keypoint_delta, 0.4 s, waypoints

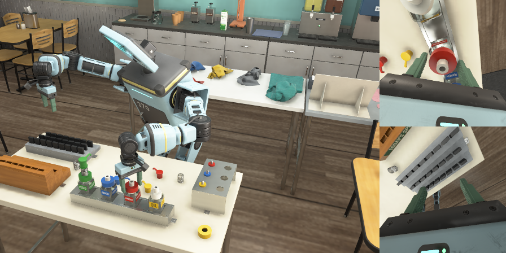R -710 797 1602, 0 100 0, -74 0 67, 75. L -218 912 1114, 1 100 0, -77 0 -64, 66. Base. Camera 1049, 1 49 87, 100 -3 0

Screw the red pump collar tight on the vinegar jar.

R500500500 L501500499563501471435501533 B500500500
